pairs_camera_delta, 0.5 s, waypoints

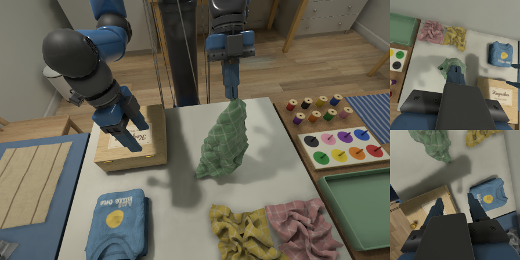R -144 16 460, 28 64 72, -7 76 -65, 60. L 85 -87 421, 11 95 30, -99 13 -4, 2. Base. Camera 609, -4 -58 -81

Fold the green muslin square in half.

R: position x=+0 y=+0 z=+0 | L: position x=+31 y=-7 z=+78 rotation rx=+3.1 ry=-0.6 rz=+0.3 grip=-2 | base forward=+0 left=+0 turn_left=+0.0
